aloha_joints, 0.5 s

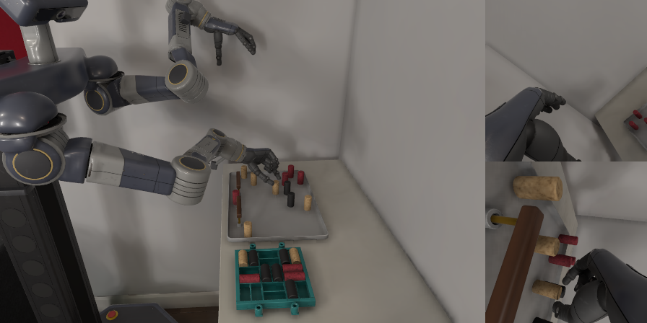R joints -15 70 -88 61 10 -69 22, 601 133 919, 62 -48 -62, 61 79 0, 16, tips 15 25 124, 15 69 126, 6 43 74, -10 40 66, -22 39 60. L joints -22 105 43 98 -54 -115 -64, 490 305 1287, 31 8 -95, -95 12 -30, 96, tips 15 12 123, 21 -106 124, 4 -106 125, -13 -107 122, -28 -104 102. Torso joints 577. Base. Camera 464 -827 1471, 3 89 -45, 100 -5 -2
[-0.386, 1.829, 0.747, 1.714, -0.938, -2.011, -1.111, 1.00, 0.015, 0.012, 0.123, 0.021, -0.106, 0.124, 0.004, -0.106, 0.125, -0.013, -0.107, 0.122, -0.028, -0.104, 0.102, -0.255, 1.222, -1.536, 1.069, 0.173, -1.209, 0.392, 0.17, 0.015, 0.025, 0.124, 0.015, 0.069, 0.126, 0.006, 0.043, 0.074, -0.010, 0.040, 0.066, -0.022, 0.039, 0.060, 0.577, 0.000, 0.000, 0.000]

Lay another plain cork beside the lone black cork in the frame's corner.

[-0.386, 1.829, 0.747, 1.714, -0.938, -2.010, -1.111, 1.00, 0.015, 0.012, 0.123, 0.021, -0.106, 0.124, 0.004, -0.106, 0.125, -0.013, -0.107, 0.122, -0.028, -0.104, 0.102, -0.264, 1.177, -1.552, 1.028, 0.130, -1.164, 0.424, 0.10, 0.015, 0.030, 0.124, 0.015, 0.063, 0.126, 0.006, 0.043, 0.074, -0.009, 0.040, 0.065, -0.021, 0.039, 0.059, 0.577, 0.000, 0.000, 0.001]
